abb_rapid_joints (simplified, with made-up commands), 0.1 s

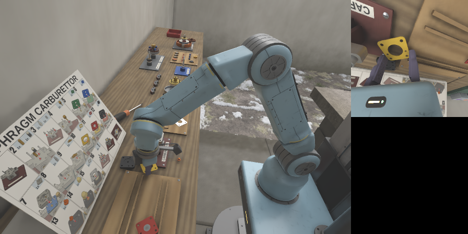R joints -12 30 3 101 -17 56 -32, 551 123 34, 0 0 -100, -54 84 0, 50. Torso joints 432. Camera 451 539 579, 5 -80 -60, -99 -13 8
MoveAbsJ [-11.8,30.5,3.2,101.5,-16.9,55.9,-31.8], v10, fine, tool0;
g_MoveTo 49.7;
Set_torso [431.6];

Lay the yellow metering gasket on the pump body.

MoveAbsJ [-12.4,28.6,3.4,99.3,-18.3,60.7,-32.7], v200, fine, tool0;
g_MoveTo 46.5;
